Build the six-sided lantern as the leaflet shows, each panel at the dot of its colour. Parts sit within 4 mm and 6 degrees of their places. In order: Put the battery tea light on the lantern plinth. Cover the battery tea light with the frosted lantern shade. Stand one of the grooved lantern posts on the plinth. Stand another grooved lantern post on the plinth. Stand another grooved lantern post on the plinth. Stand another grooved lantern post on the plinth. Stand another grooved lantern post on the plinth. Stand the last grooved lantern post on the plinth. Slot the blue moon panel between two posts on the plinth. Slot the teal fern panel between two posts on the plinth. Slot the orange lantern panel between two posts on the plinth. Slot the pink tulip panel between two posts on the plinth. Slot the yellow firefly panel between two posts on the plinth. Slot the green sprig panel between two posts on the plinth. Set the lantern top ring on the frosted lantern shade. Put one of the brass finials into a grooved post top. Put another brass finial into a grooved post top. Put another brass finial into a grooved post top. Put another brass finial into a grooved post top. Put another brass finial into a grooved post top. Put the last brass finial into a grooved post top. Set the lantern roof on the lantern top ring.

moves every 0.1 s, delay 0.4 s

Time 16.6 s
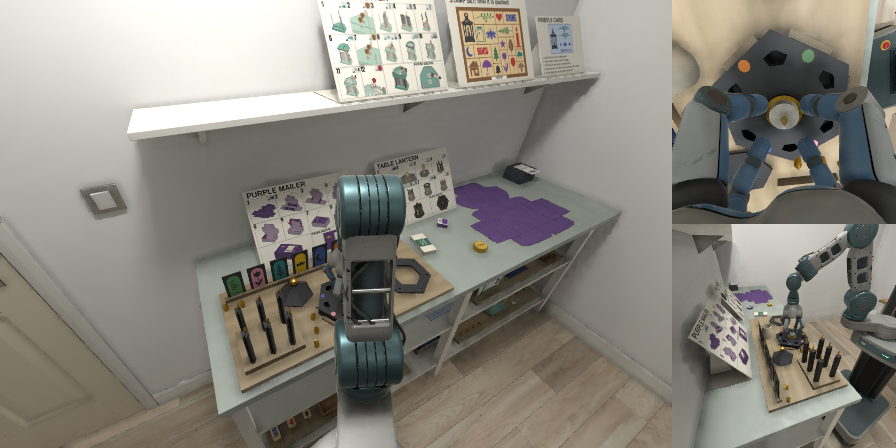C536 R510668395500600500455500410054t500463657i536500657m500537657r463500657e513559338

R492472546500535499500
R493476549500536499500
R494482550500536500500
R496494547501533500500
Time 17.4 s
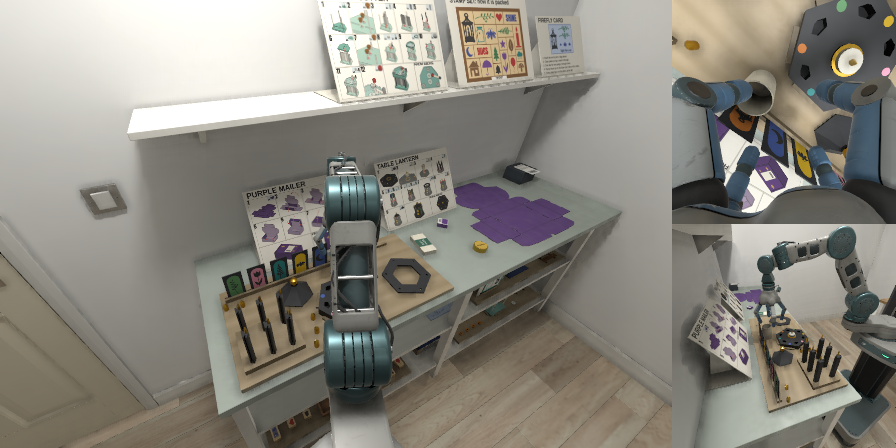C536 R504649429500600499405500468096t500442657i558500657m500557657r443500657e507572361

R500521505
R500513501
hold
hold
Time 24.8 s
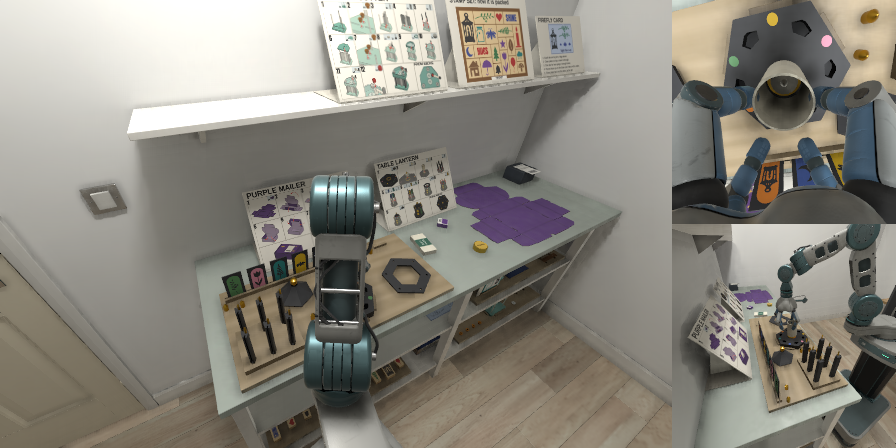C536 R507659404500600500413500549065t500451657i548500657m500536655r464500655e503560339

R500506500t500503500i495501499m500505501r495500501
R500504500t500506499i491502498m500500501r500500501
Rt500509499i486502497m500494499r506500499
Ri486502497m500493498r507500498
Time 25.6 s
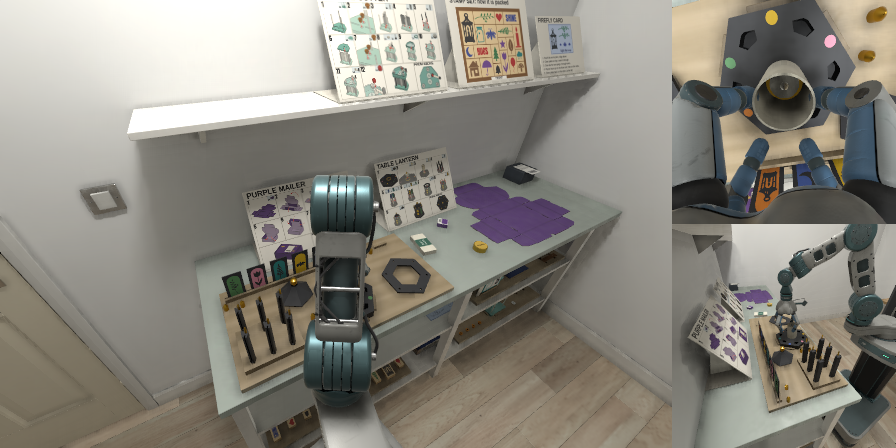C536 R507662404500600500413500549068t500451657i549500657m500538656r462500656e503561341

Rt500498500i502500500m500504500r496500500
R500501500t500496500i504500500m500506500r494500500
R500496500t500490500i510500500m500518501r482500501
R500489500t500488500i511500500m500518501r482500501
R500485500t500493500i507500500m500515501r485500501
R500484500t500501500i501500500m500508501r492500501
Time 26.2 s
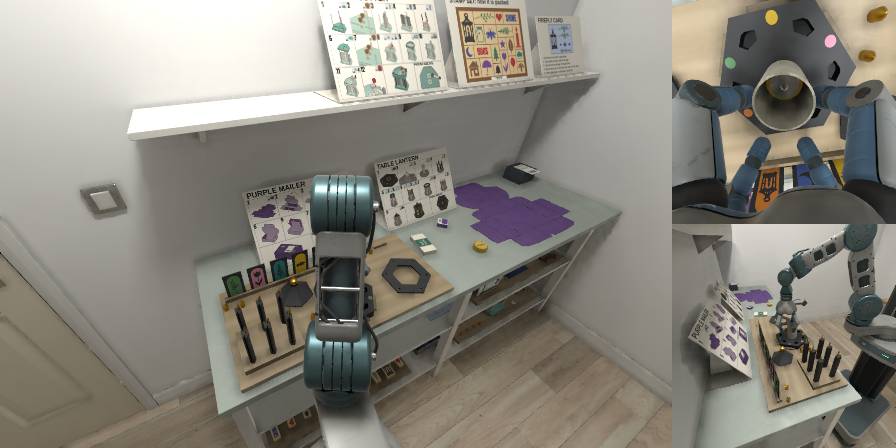C536 R507663404500600500413500549067t500450657i550500657m500536656r464500656e503561342

R500488500i498500500
hold
hold
R500500500
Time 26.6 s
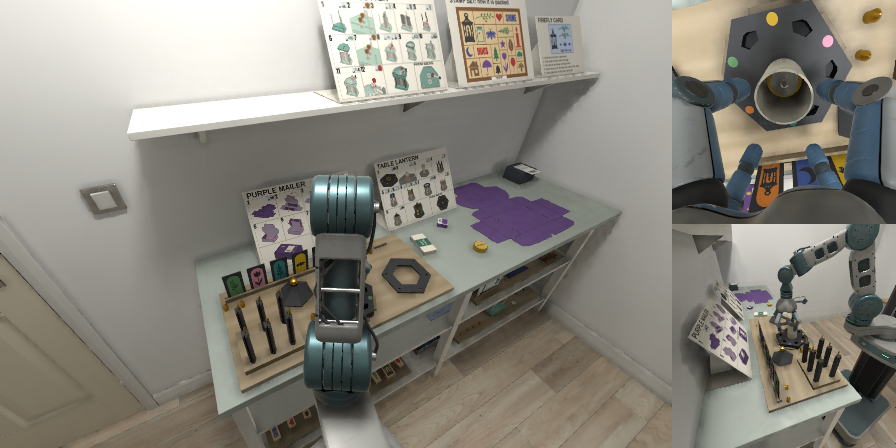C536 R507659404500600500413500549096t500439657i560500657m500553657r447500657e503560340

hold
R496498497t500512500i488500500m500488500r512500500
R490495493
R480491486500498500500t500512500i488500500m500488500r512500500
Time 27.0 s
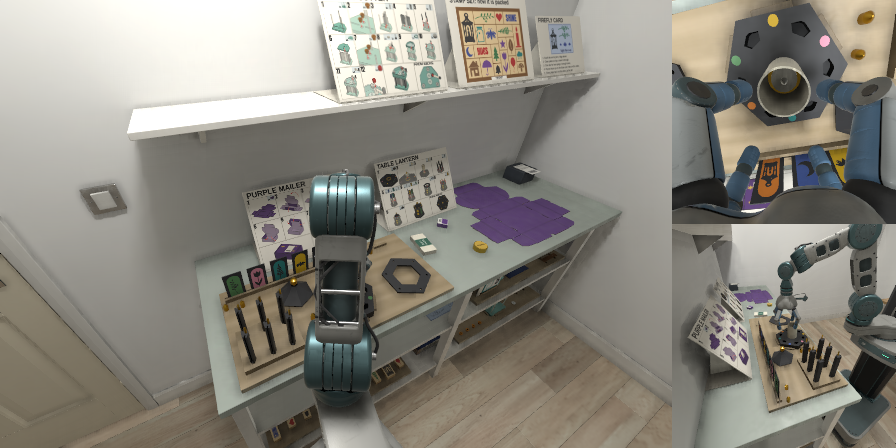C536 R507656404500600500413500549096t500442657i558500657m500557657r443500657e503560338

R470487479500496500500t500512500i488500500m500488500r512500500
R463485474500495500500t500499500i488500500m500488500r512500500
R460484472499495500500i488500500m500488500r512500500
R460483472499494500500i488500500m500488500r512500500
R459484472500494500500i488500500m500488500r511500500
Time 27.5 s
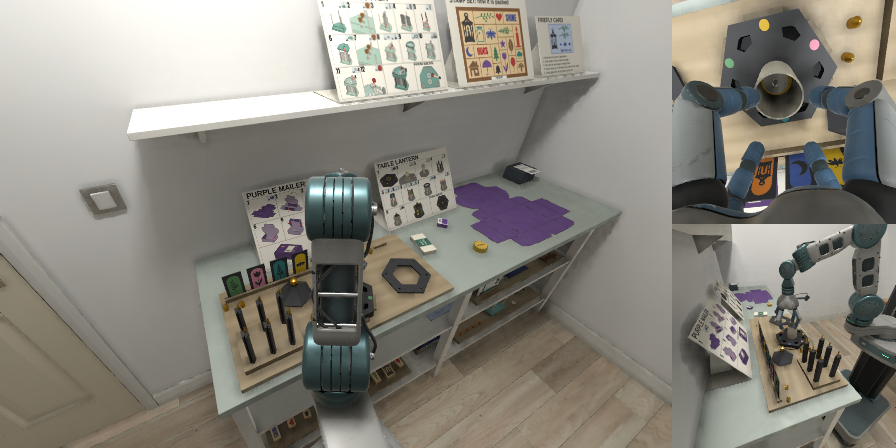C536 R503654401500600500412500548075t500453657i548500657m500547658r453500658e501559335

R458486473500494500500t500503500i499500499m500498499r502500499
R457489473499494500500t500509499i496500498m500495497r505500497
R461496478499495501500t500510500i496500500m500497500r503500500
R468504482499496501500t500512500i497500501
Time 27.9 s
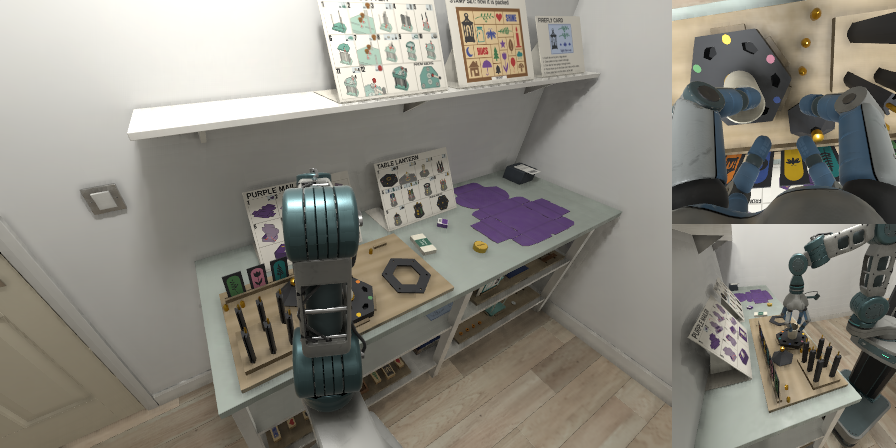C536 R485646388500600501408500540060t500452657i533500657m500532658r468500658e493556319

R478513488t500511500i498500501
R488521494500498500500t500511501i498500501
R494523498500499500500t500501500i497500499m500497499r503500499
R498520499t500502498i491500497m500493497r507500497
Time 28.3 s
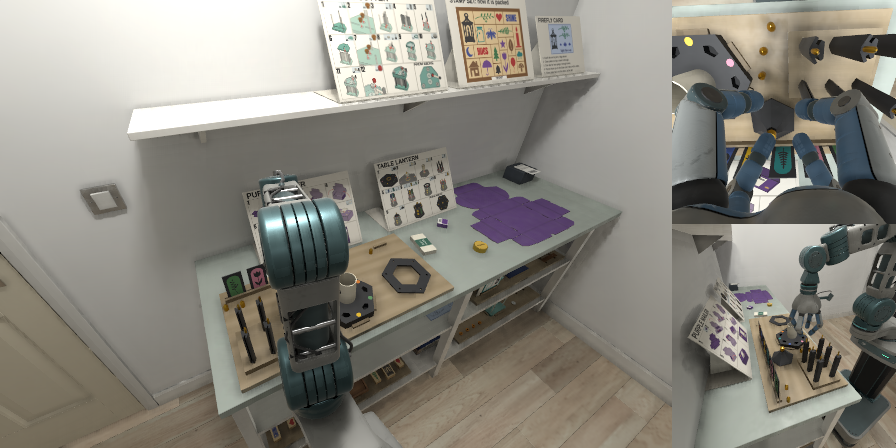C536 R467643378500600500406500533046t500461657i528500657m500526656r474500656e489556312

R500514500t500502499i498500499m500499499r501500499
Rt500506499i496500499m500496499r504500499
Rt500508499i494500498m500494498r507500498
R500500500t500508497i491500496m500491496r509500496
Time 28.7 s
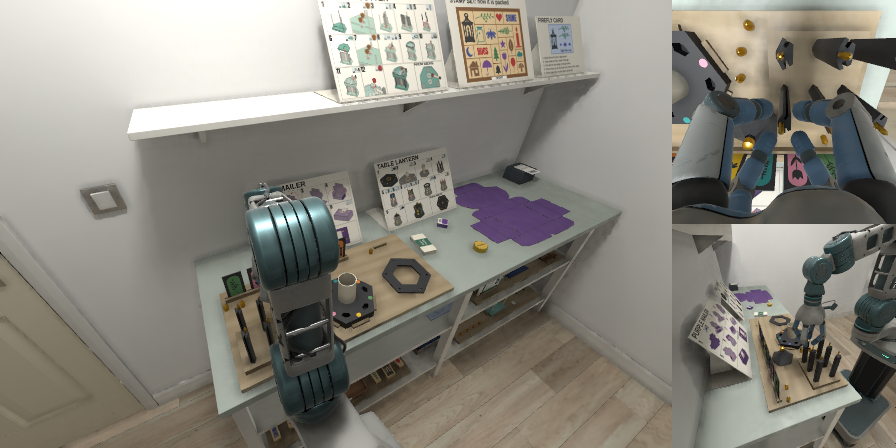C536 R462650375500600500405500531035t500471658i526500658m500525657r475500657e487556314

Rt500498501i503500501m500503501r497500501
Rt500497502i507500503m500509503r492500503
Ri501500501m500502501r499500501
Rt500507497i488500495m500489495r512500495
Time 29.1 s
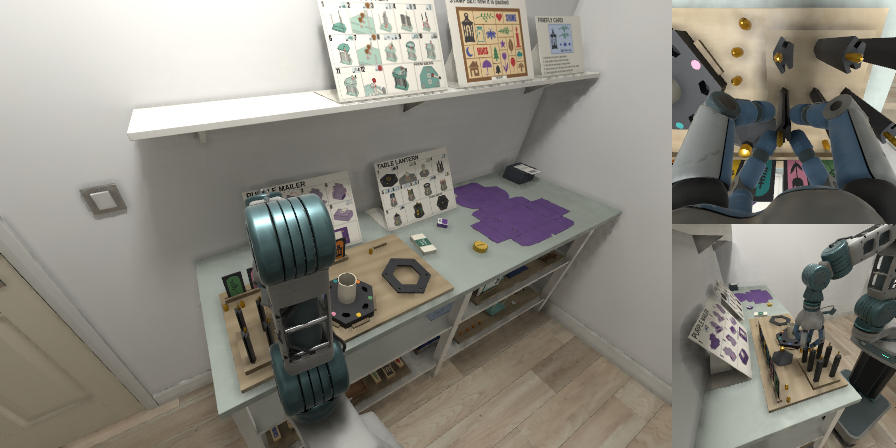C536 R462654375500600500405500531023t500476656i519500655m500518655r482500655e486556316

Rt500514493i477500488m500477488r523500488
Rt500503501i499500502m500499502r501500502
Rt500496502i502500501m500504502r498500501
Rt500503499i492500496m500494497r508500496
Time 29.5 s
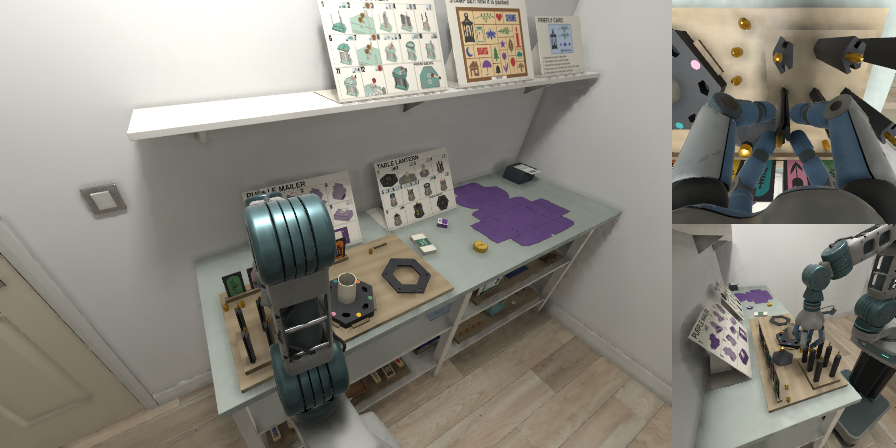C536 R462654375500600500405500531029t500475657i523500657m500523657r477500657e486556316

Rt500511493i481500488m500483489r519500488
Rt500509496i485500492m500486493r515500492
R500495500t500508496
R500487500t500509496i484500491m500487493r516500491
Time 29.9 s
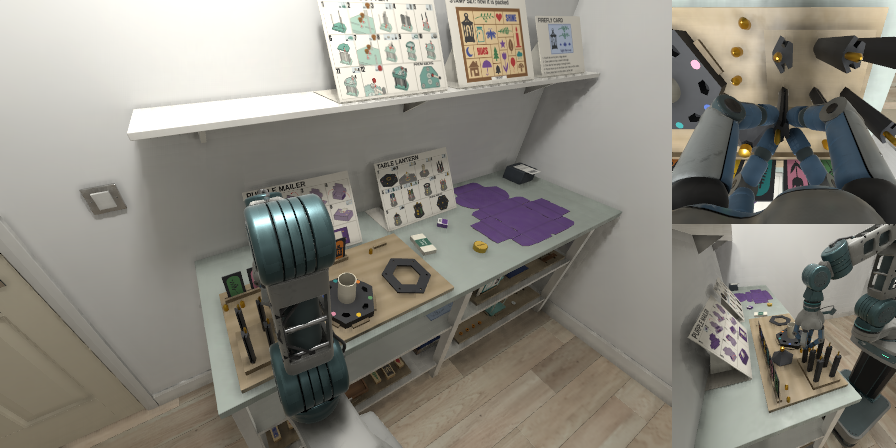C536 R462654375500600500405500531021t500478657i518500656m500518656r482500656e486556316

R502478500t500511494i481500489m500484490r519500489
R504472501t500512494i480500488m500483490r520500488
R512469505i481500489r519500489
R522469511
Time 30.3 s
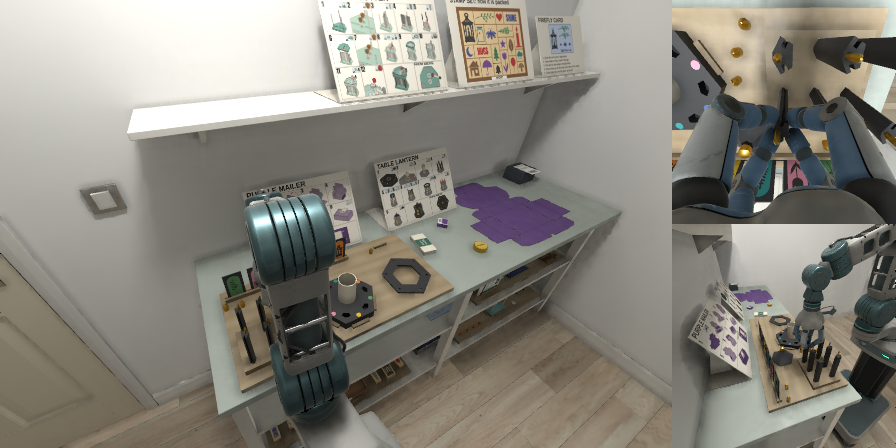C536 R462653375500600500405500531016t500480655i516500655m500515654r484500655e487556315

R531469516m500484491
R536471519
R539474521e509500509
R541476522
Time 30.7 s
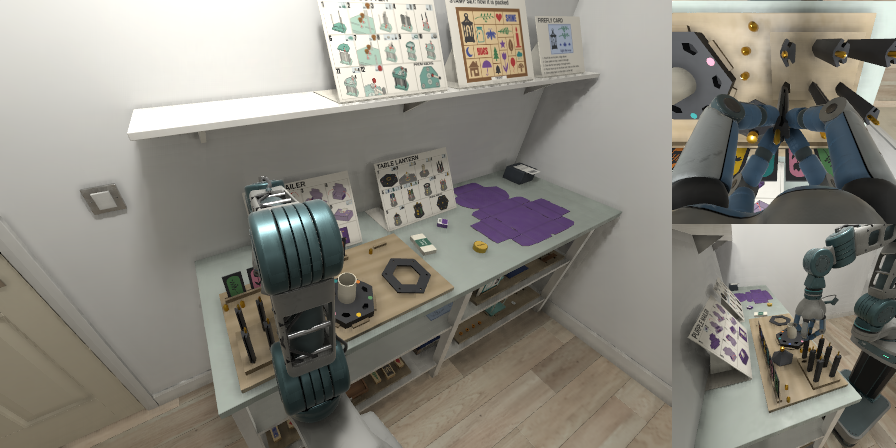C536 R465643376500600500405500531015t500480655i516500654m500514654r485500654e489556312

R541479523
R543482524
R544486524
R545490522
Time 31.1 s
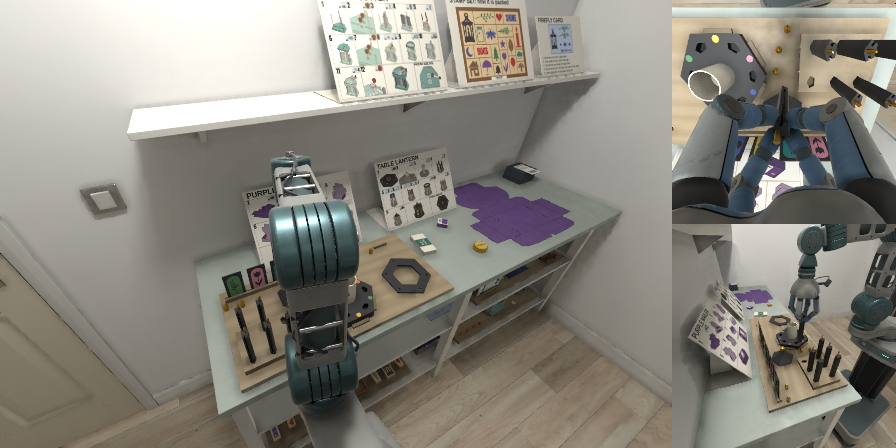C536 R479630383500600500405500531015t500480655i516500654m500514654r485500654e494556313

R545498520
R545507519
R541517515
R535526511
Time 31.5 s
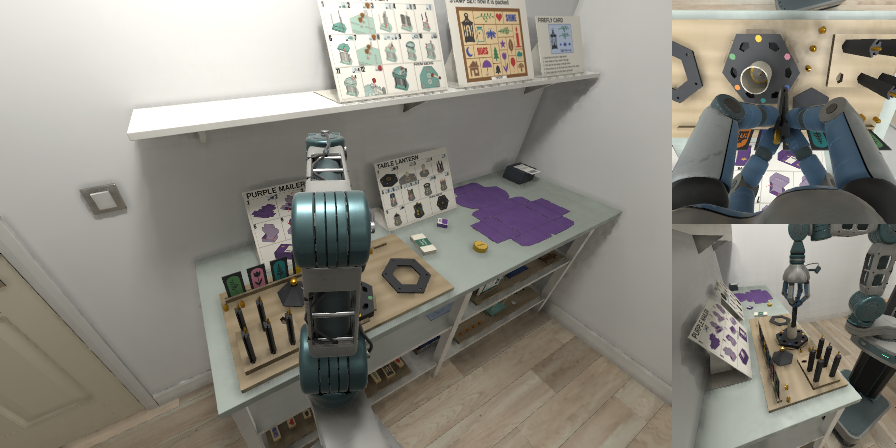C536 R500622394500600500405500531015t500480655i516500654m500514654r485500654e502556323

R526534506
R517540503
R509538501i481499489r518499490
R503528501i481499489r518499490
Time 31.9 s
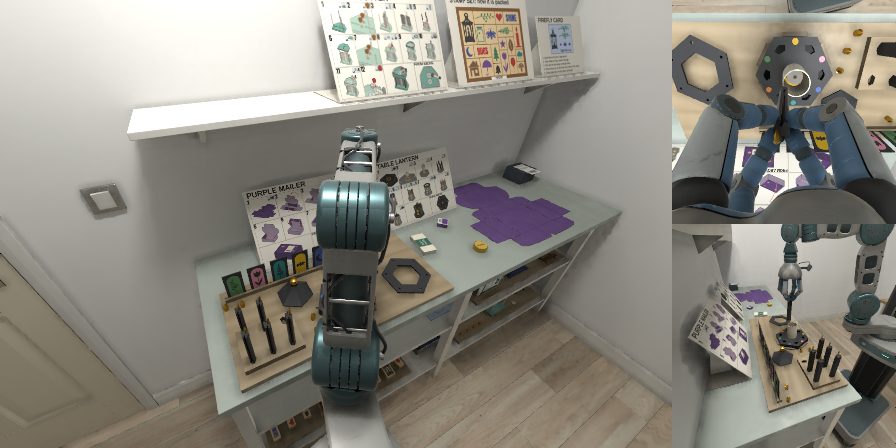C536 R516625401500600499405500531015t500480655i516500654m500514654r485500654e507557329

R500516500i481499489r518499489
Ri481499489r518499489
R499501499i481499489r518499489
Ri481499489r518499489
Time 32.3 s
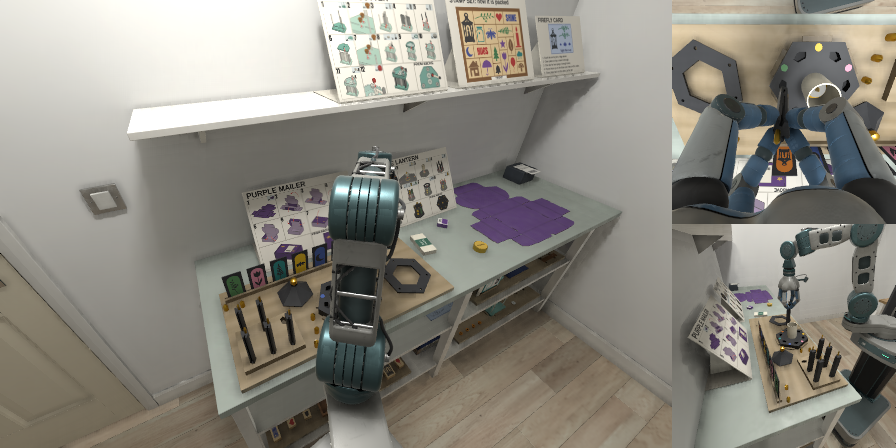C536 R525640403500600499405500531015t500480655i516500654m500514654r485500654e511558334

Ri481498489r518498489
R500501500500502500500i481498489r518498489
R500503500500505500500i481498489r518498489
R500504500500508500500i481498489m501485491r518498489
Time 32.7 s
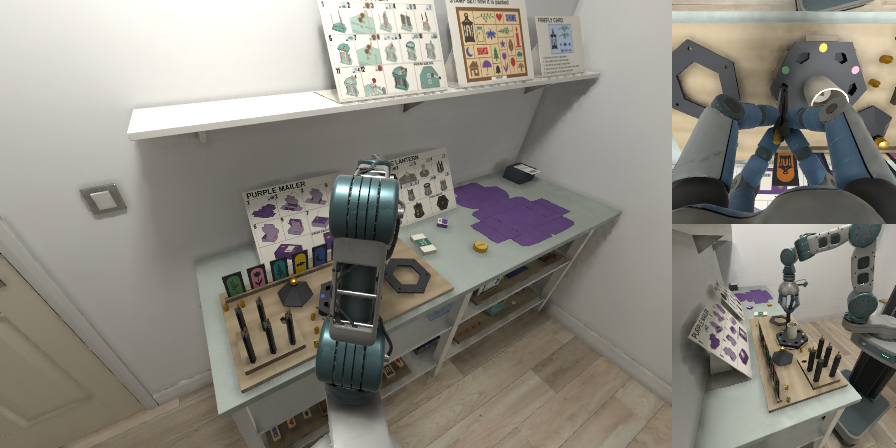C536 R525644403500600500405500531015t500480655i516500654m500514654r485500654e511558335

R500505500500509500500i481498489r518498489
R501505500500507500500i481498489r518498489
R501505500500504500500i481498489m501485491r518498489
R500505500i481498488m501485491r518498489
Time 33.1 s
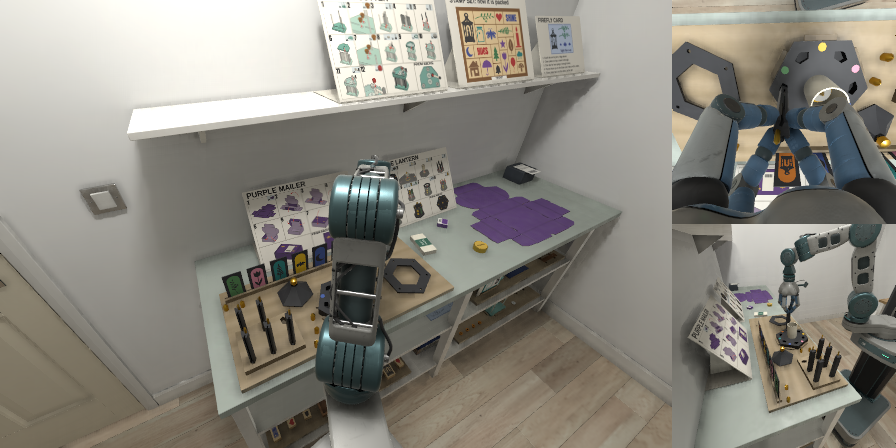C536 R525645403500600500406500535015t500480655i516500654m500514654r485500654e511559335

R499505500i481498488m501485491r518498489
R500505500i481498488m501485491r518498489
R500505500i481498489m501485491r518498489
R500505500i481498489m501485491r518498489
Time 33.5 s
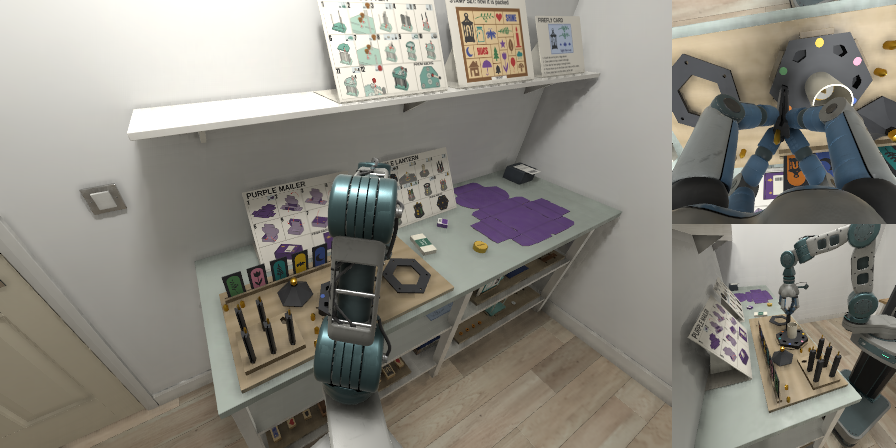C536 R525647403500600500410500543015t500480655i516500654m500514654r485500654e511559336

R500505500i481498489m501485491r518498489
R500505500i481498489m501485491r518498489
R500505500i481498488m501485491r518498489
R500505500i481497488m501485491r518497489
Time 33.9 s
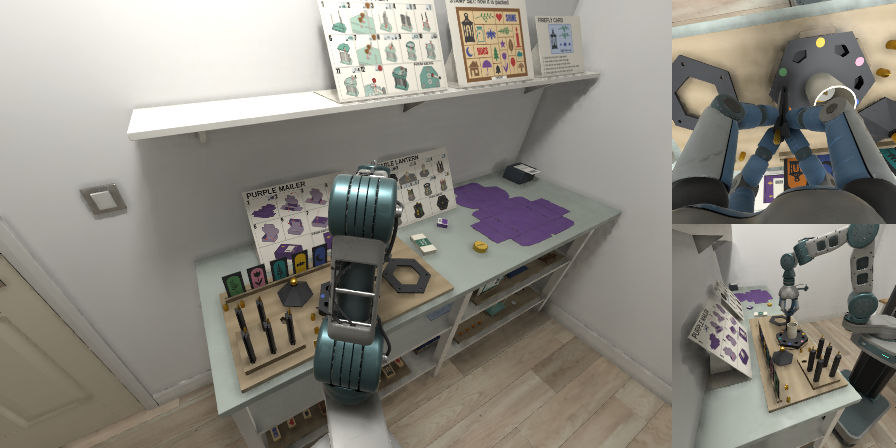C536 R525649403500600500410500543015t500480655i516500654m500514654r485500654e511559337

R500505499i481497488m501485491r518497489
R500504499i481497489m501485491r518497489
Ri481497489m501485491r518497489
R500500500i481497489m501485492r518497490
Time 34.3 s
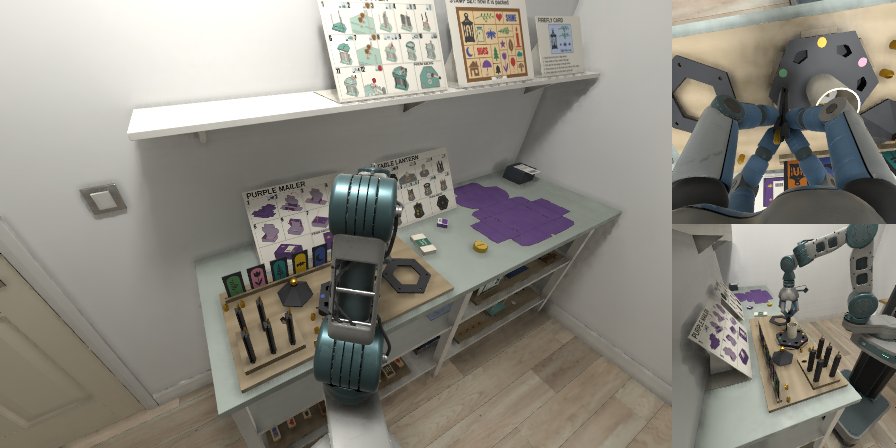C536 R525652403500600500410500543015t500480655i516500654m500514654r485500654e511559337

Ri481497489m501485492r518497490
Ri481497488m501485491r518497489
Ri481497489m501485491r518497489
Ri481497489m501485491r518497489
Ri481497488m501485491r518497489
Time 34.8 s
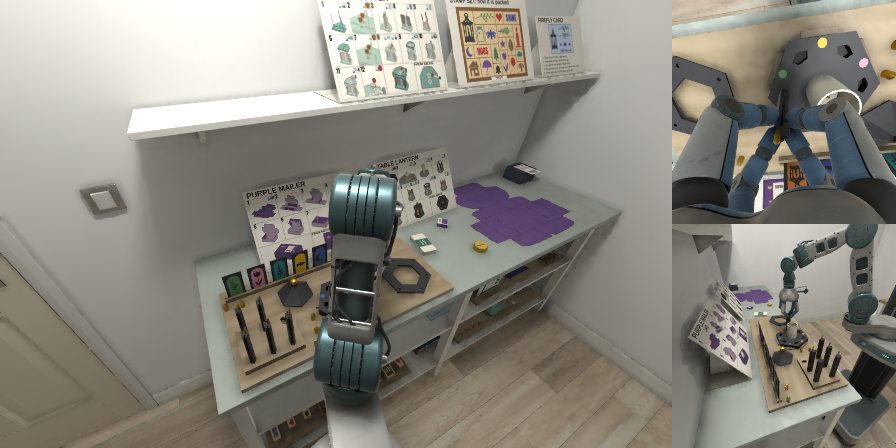C536 R525652403500600500410500543017t500479655i516500655m500515654r484500655e511559338

Rt500508496i488498494m501491495r511498494
R500501500t500501499i498500499m500498499r502500499
Rt500499500i501500500m500501500r499500500
hold
R500497500
R500489500
R499479500
R497470499
R493468496
R486471491500499500500i498500499
R477478485500498500500
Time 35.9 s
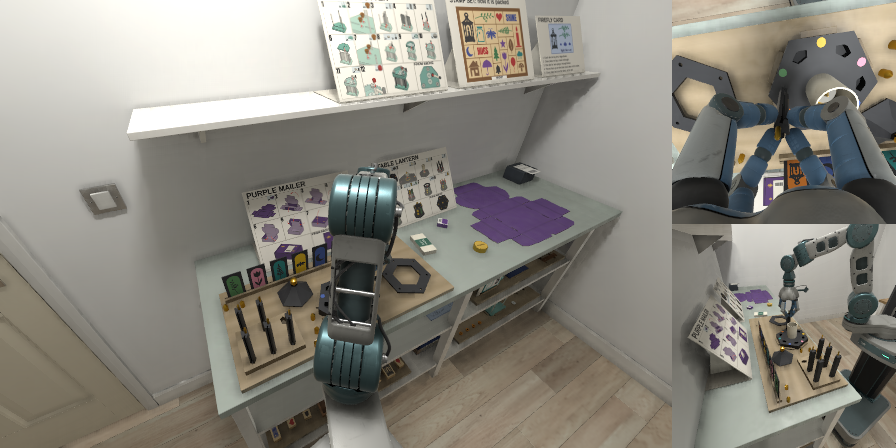C536 R525650402500600500410500543019t500478655i518500655m500516654r483500655e511559337

R468485478499497500500m500499499r501500499
R462491473499497500500
R460496469500497500500t500502499i497500498
R460500467500497501500
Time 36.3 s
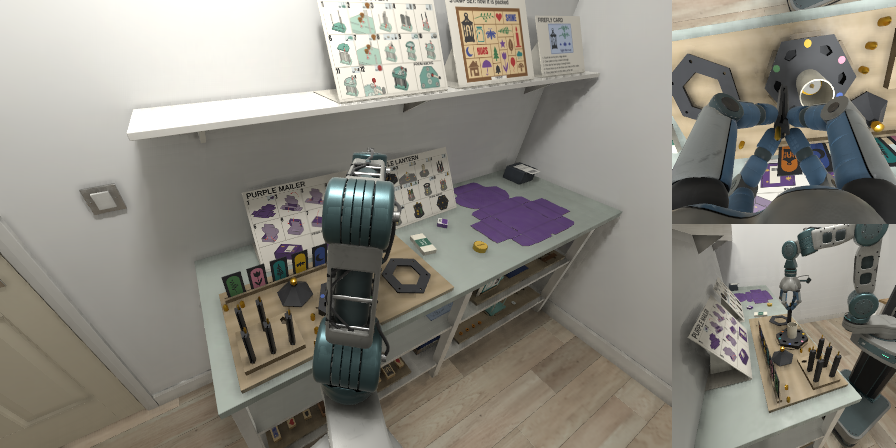C536 R519636399500600501409500542019t500478655i518500655m500516654r483500655e507557329

R462502466499497501500
R463504465499497500500
R463506465499497500500r501500500
R463508465499497500500i497500499m500498499
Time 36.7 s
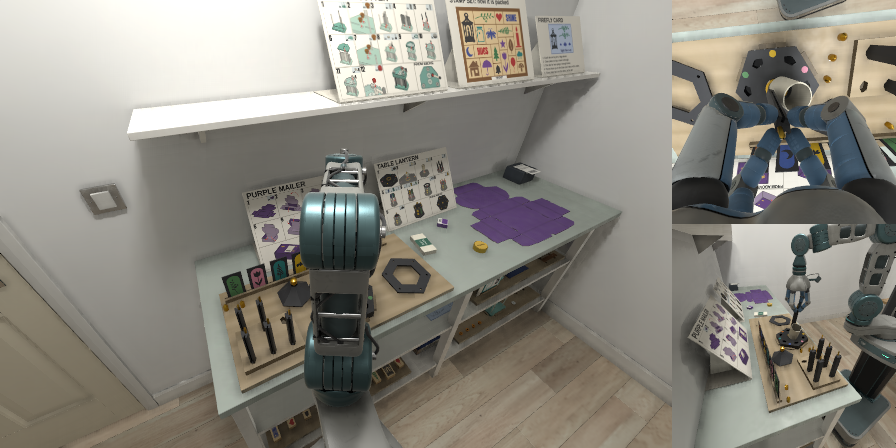C536 R502634387500600501408500538018t500478655i518500655m500516654r483500654e500556315

R464511466499497500500
R465514468499497501500
R468519472
R475524478500498500500t500502499
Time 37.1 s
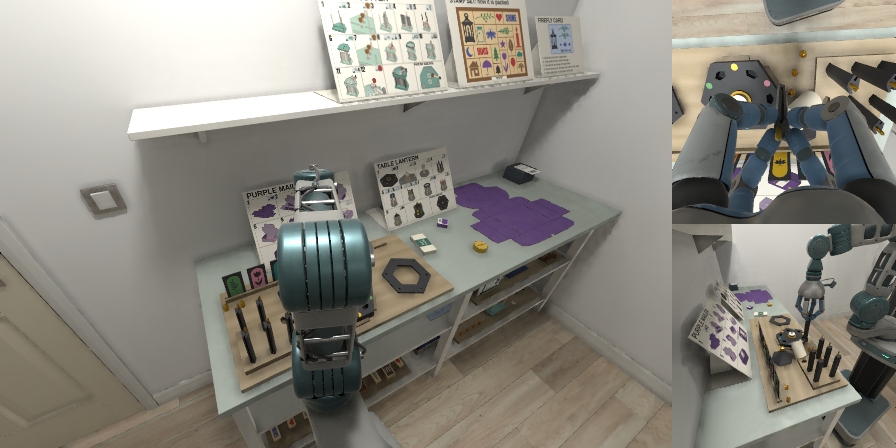C536 R488636374500600501406500535018t500478655i517500654m500516654r483500654e497556305

R485526487
R493525494
R498521498i496500499m500498500
R500519498r502500499
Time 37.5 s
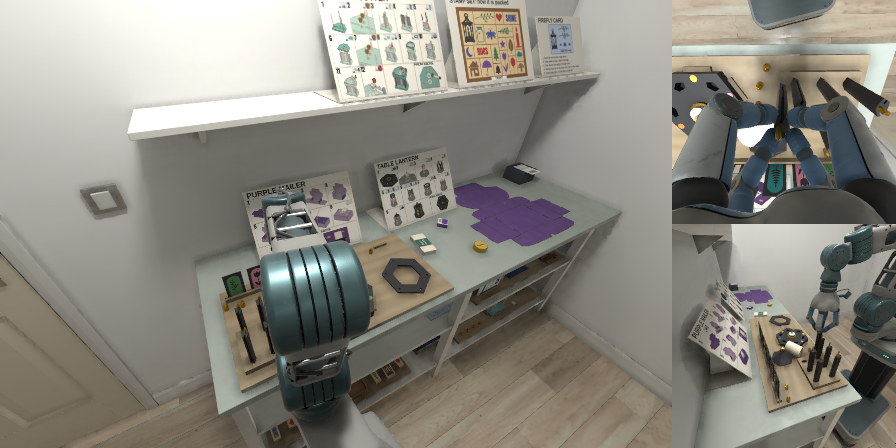C536 R474643361500600500405500532018t500478655i517500654m500516654r483500655e494558295

R501519499t500497502i508500505m500509505r497500502
Rt500499501i505500504m500505504r501500500
Rt500503499i500500501m500500501r507500497
Rt500507497i496500500m500496500r512500494
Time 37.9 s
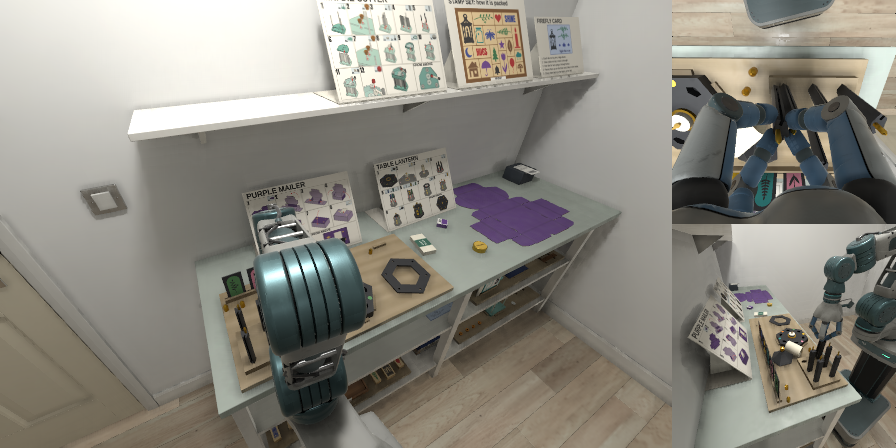C536 R470650359499600501405499530018t500477655i515500652m500514652r482500655e493557296

Rt500510495i491500497m500491497r516500491
Rt500513493i486500494m500486494r521500488
R501515499t500513494i486500495r521500488
R501511499t500513494
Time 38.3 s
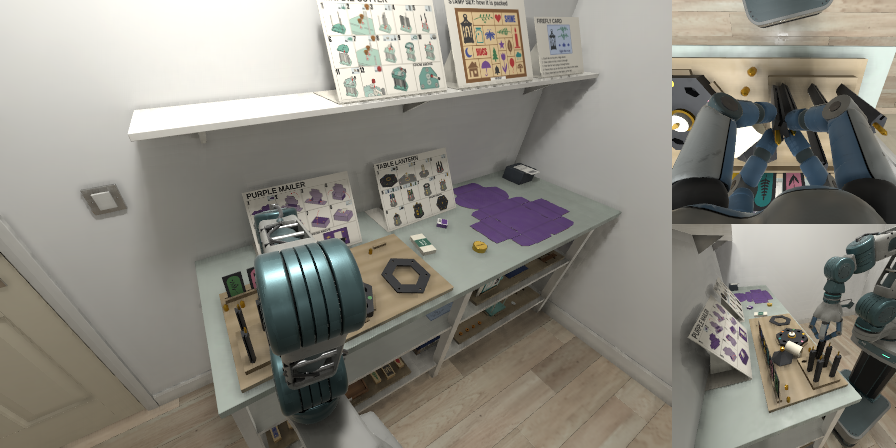C536 R470650359499600501405499530019t500476656i515500651m500514651r482500655e493557296

R501506499
R501501499499500499500m500486494
R501496500
R504492502
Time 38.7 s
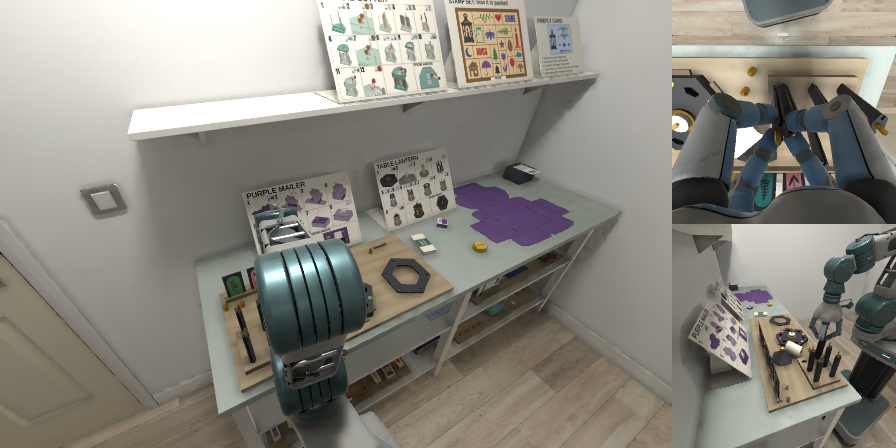C536 R471650359499600501405499531017t500478655i514500650m500513650r483500655e493557296

R506488503t500510495i484500491m500487493r516500491
R508486504t500506498i488500494m500493497r508500496
R509487505
R509489505m501493496
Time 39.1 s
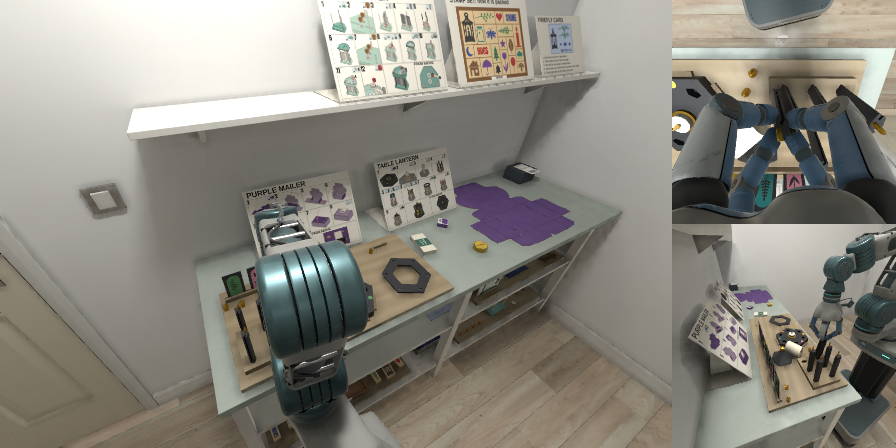C536 R472648359500600500405500531015t500479655i516500653m500513652r486500654e494558294

R507492504t500507497i487500493m501492496
hold
R501499500m501492496
Rm502492496
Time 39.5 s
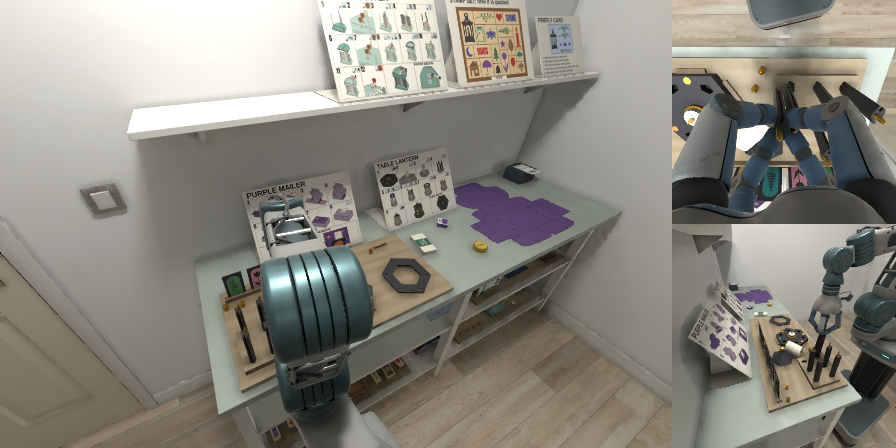C536 R475643360500600500405500531016t500478655i516500654m500513653r485500654e495558294

Rm502492496r508500496
Rm502492496
R499501500499501500500m502492495
R498504500498504501500i486500492m502492495
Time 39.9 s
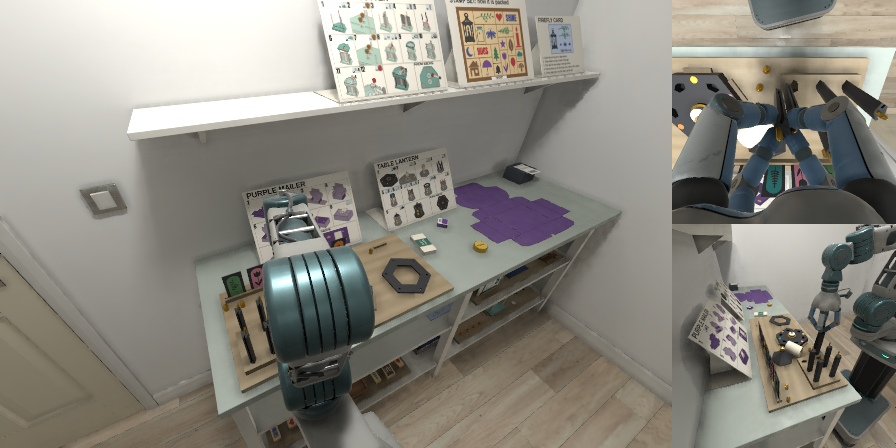C536 R476641361500600500405500531016t500478655i516500654m500513653r485500654e495558294

R496505500497506503500m503492495
R496506499497506503500m503492495r507500496
R497504499497505503500m503492495
Rt501506497m503492495
Rm503492496
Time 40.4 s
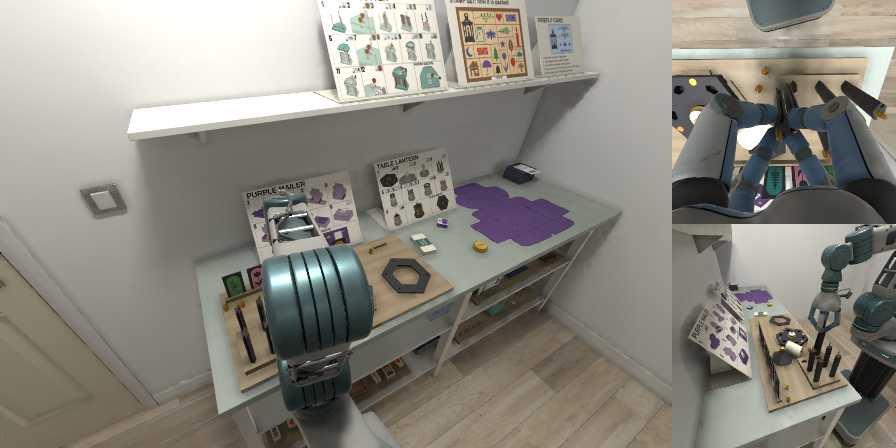C536 R475642361499600498406499534016t500478655i516500653m500513652r485500654e494558295

R500500500m503492496r507500497
Ri486500492m503492496
R500501500m504492495
R500503500i485500491m504491495
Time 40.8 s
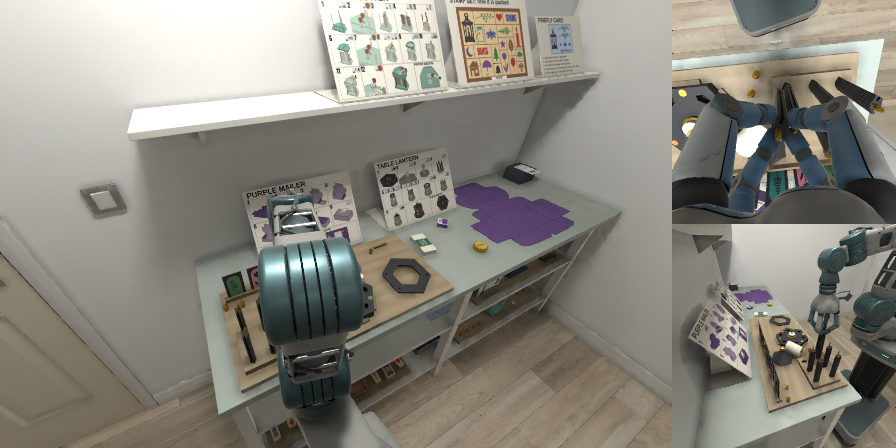C536 R474644360495600495408498539016t500478655i516500653m500513652r485500654e494557297

R501505500m504491495r506500497
R501505500m504492496
R500500500t501507497i485500491m504490495r508500496
Rt501509496i483500490m504488493r510500495
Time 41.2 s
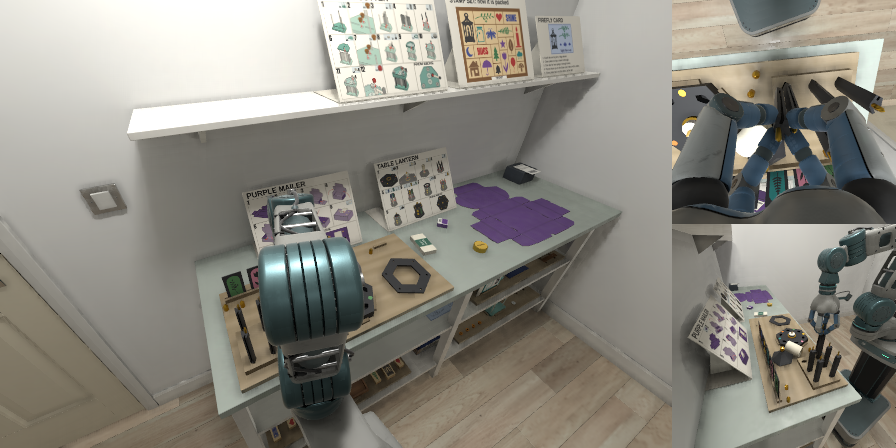C536 R474644360495600495408498539016t500478655i516500653m500513652r485500655e494557297

Rt501509496i482500489m504488493
Rt501508496m504488493
Rt501508496m504488493r509500495
Rt501508496i481500488m504488493
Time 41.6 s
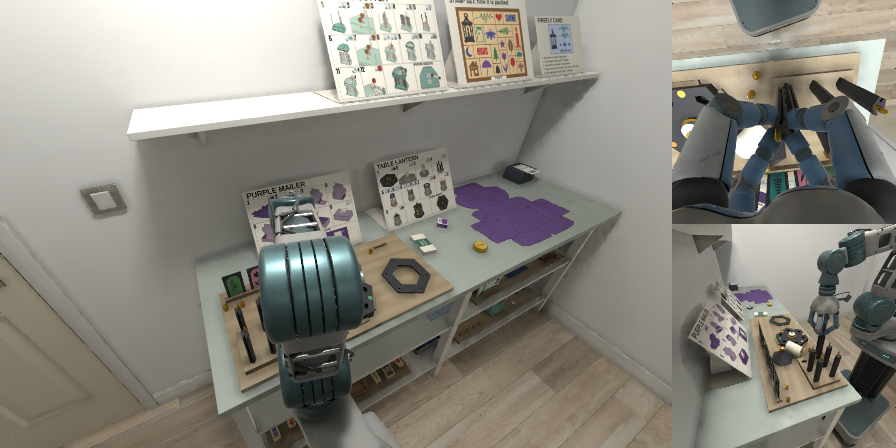C536 R474645361495600495408497539016t500478655i516500653m500513652r485500655e494557297

Rt501508497m504488493
R501499500t501508497m505488493
R502498500500501500500t501508497m505488493r509500496
Rm505488493r508500496
R501499500500501500500t501508496i480500487m505488492
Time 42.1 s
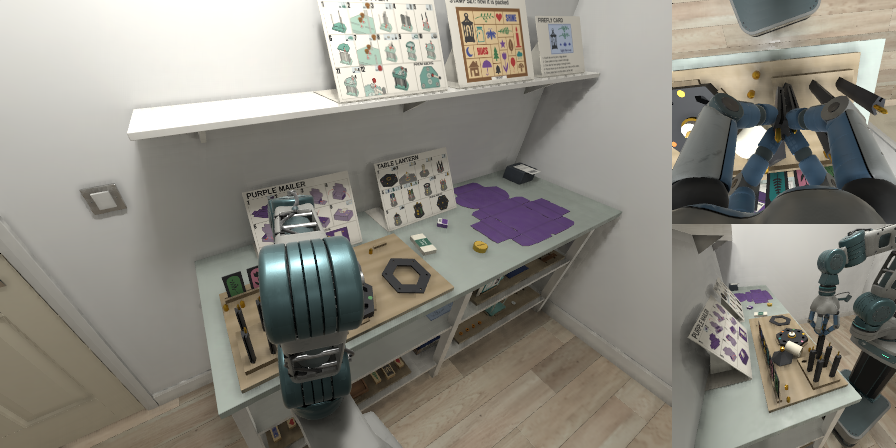C536 R474645360495600495408498539015t500478655i515500653m500513652r485500655e494557297

Rt501508496m505487492
Rt501509496i479500487m505487492
Rt501509496i479500486m505486492r509500495
R501501501t501509496i478500486m505486492r510500495
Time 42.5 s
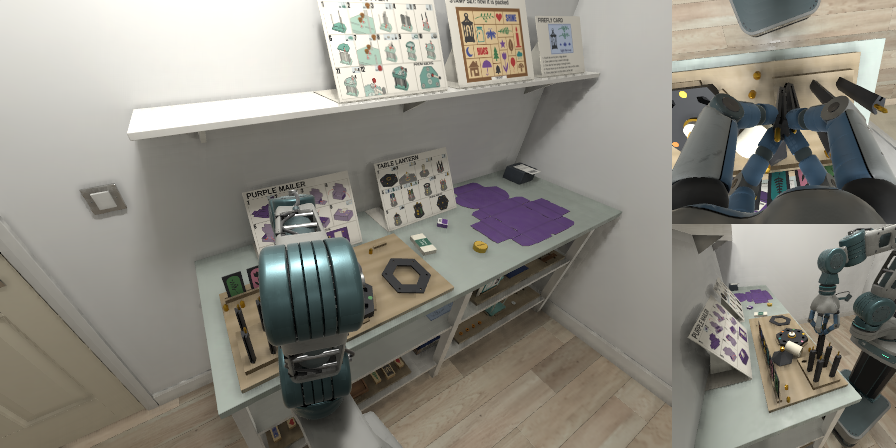C536 R475644360495600495409498540015t500478655i515500653m500513652r485500655e494557297

R502501503500501500500t501510496i477500485m505485491
R503503502t501510496m505485491
R502504501t501510495i478500485m505485490
R500505500t501510495i479500486m505484490
R499500500t501510495m505485490
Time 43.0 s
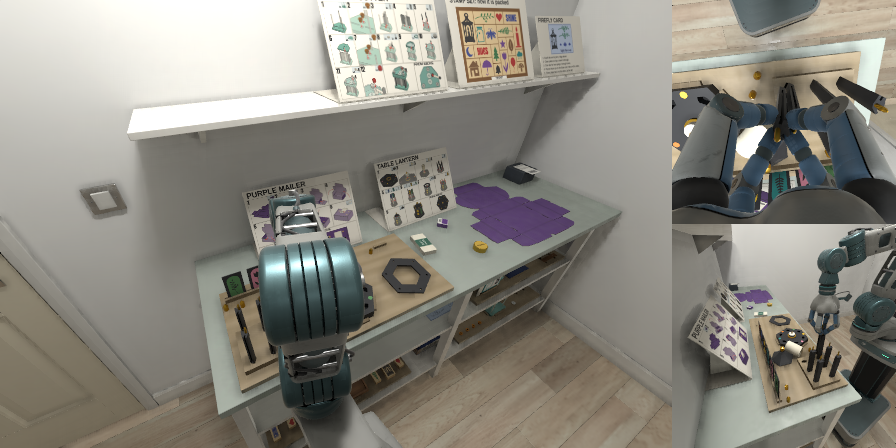C536 R475644361495600495409498541015t500478655i515500653m500513652r485500655e494557297

Rt501510496m505485491
Rt501510495m505485490
Rt501510495m505485490
Rt501510495m505485490
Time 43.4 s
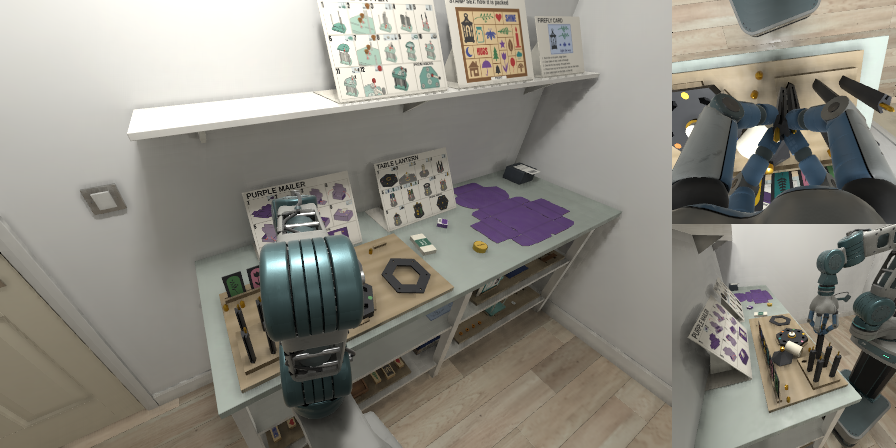C536 R476645361495600495409497541015t500478655i515500652m500512652r485500655e494557298

Rt501510495m505485490
R500499500500500499500t501510495m506485490
R499497499501500498500t501510495m506485490r509500495
R497497499502500497500t501510496m506485491
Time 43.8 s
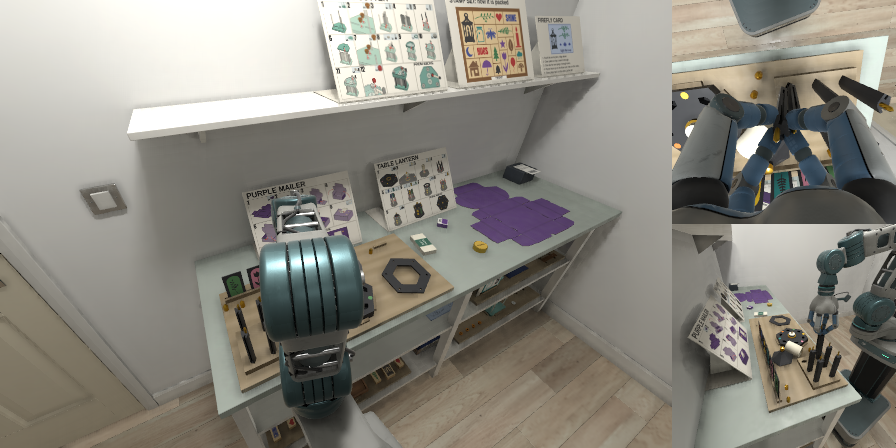C536 R475645361495600495409498541015t500478655i515500652m500512651r485500655e494557298

R495497498502500495500t501510496m506485491
R496498498501501495500t501510496m506485491r509500496
R497500498501500497500t501510495i478500486m506485490
Rt501510495m506485490
Rt501510495m506485491
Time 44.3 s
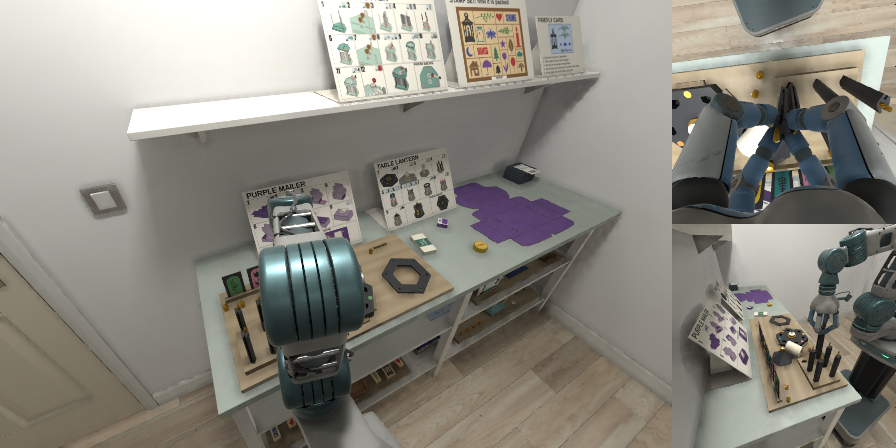C536 R475644361498600497409499541015t500478655i515500652m500512652r485500655e494557296

Rt501510495m506485490
R501500501t501510495i478500485m506485490r508500496
R501501501t501510495m506485490
R501503502t501510495m506485490
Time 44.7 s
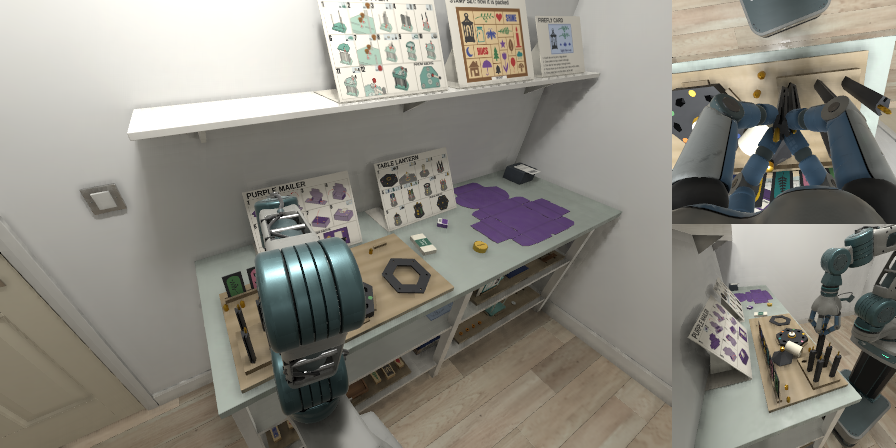C536 R474644360502600498409503542015t500478655i515500652m500512652r485500655e493557296

R501505501t501510495m506485490
R501505500t501510495m506485490
R500505500t501510495m506485490
R500505500t501510495m506485490
R500505500t501510495m506485490r507500496
